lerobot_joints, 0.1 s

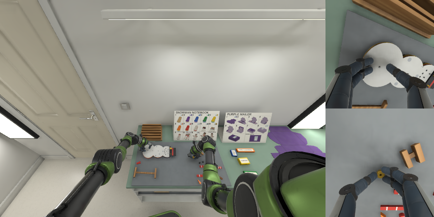R joints 29 10 71 37 -96 66, 473 -363 901, 1 -1 -100, -11 -99 1, 9, tips 0 -14 145, 12 12 146, -12 12 146. L joints -10 45 10 61 -62 66, 628 14 909, 1 -21 -98, 2 -98 21, 28, tips 0 23 145, 12 -22 147, -12 -22 147. Torso joints 838. Base. Camera 115 -19 1849, 72 -16 -68, -21 -98 0
{"right_j1.pos": 28.8, "right_j2.pos": 10.1, "right_j3.pos": 70.8, "right_j4.pos": 36.5, "right_j5.pos": -96.4, "right_j6.pos": 66.3, "right_grip.pos": 7, "right_thumb_x.pos": 0.0, "right_thumb_y.pos": -13.6, "right_thumb_z.pos": 145.3, "right_index_x.pos": 11.5, "right_index_y.pos": 11.9, "right_index_z.pos": 146.3, "right_middle_x.pos": -11.5, "right_middle_y.pos": 12.1, "right_middle_z.pos": 146.5, "left_j1.pos": -9.5, "left_j2.pos": 44.9, "left_j3.pos": 10.2, "left_j4.pos": 61.5, "left_j5.pos": -61.6, "left_j6.pos": 66.0, "left_grip.pos": 22, "left_thumb_x.pos": 0.0, "left_thumb_y.pos": 23.1, "left_thumb_z.pos": 145.1, "left_index_x.pos": 11.5, "left_index_y.pos": -22.2, "left_index_z.pos": 146.6, "left_middle_x.pos": -11.5, "left_middle_y.pos": -22.2, "left_middle_z.pos": 146.9, "t1.pos": 837.5, "forward.pos": 0.0, "left.pos": 0.0, "turn_left.pos": 0.0}

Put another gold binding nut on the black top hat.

{"right_j1.pos": 24.7, "right_j2.pos": 8.2, "right_j3.pos": 78.4, "right_j4.pos": 29.4, "right_j5.pos": -106.5, "right_j6.pos": 47.4, "right_grip.pos": 0, "right_thumb_x.pos": 0.0, "right_thumb_y.pos": -4.6, "right_thumb_z.pos": 142.0, "right_index_x.pos": 11.5, "right_index_y.pos": 6.4, "right_index_z.pos": 144.2, "right_middle_x.pos": -11.5, "right_middle_y.pos": 4.9, "right_middle_z.pos": 143.9, "left_j1.pos": -9.5, "left_j2.pos": 43.9, "left_j3.pos": 11.7, "left_j4.pos": 61.4, "left_j5.pos": -62.0, "left_j6.pos": 66.4, "left_grip.pos": 24, "left_thumb_x.pos": 0.0, "left_thumb_y.pos": 23.3, "left_thumb_z.pos": 145.0, "left_index_x.pos": 11.5, "left_index_y.pos": -22.1, "left_index_z.pos": 147.0, "left_middle_x.pos": -11.5, "left_middle_y.pos": -25.3, "left_middle_z.pos": 147.6, "t1.pos": 837.3, "forward.pos": 0.0, "left.pos": -0.1, "turn_left.pos": 0.0}
